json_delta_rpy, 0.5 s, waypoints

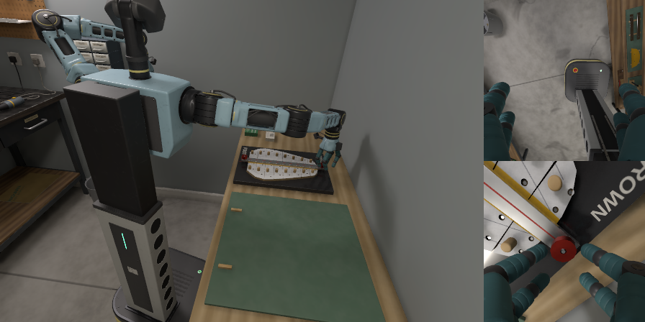R 432 -632 61, -5 -7 -100, 83 -56 0, 35, tips 18 -25 131, 19 25 131, -19 25 131, -19 -25 131. L 342 227 293, 0 0 -100, 0 -100 0, 112, tips 19 66 131, 19 -66 131, -19 -66 131, -19 66 131. Base. Camera -622 -590 678, 80 27 -54, 35 -93 5

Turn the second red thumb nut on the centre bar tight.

{"right": {"position": {"x": -0.3, "y": 0.5, "z": -2.1}, "rotation": {"roll": -0.3, "pitch": -0.3, "yaw": -1.1}, "grip": 0.16, "thumb": {"thumb_x": 0.0, "thumb_y": 8.4, "thumb_z": 0.0}, "index": {"index_x": 0.0, "index_y": -8.0, "index_z": 0.0}, "middle": {"middle_x": 0.0, "middle_y": -7.9, "middle_z": 0.0}, "ring": {"ring_x": 0.0, "ring_y": 6.4, "ring_z": 0.0}}, "left": {"position": {"x": -0.2, "y": 0.6, "z": -0.1}}, "base": {"forward": 0.0, "left": -0.1, "turn_left": 0.0}}
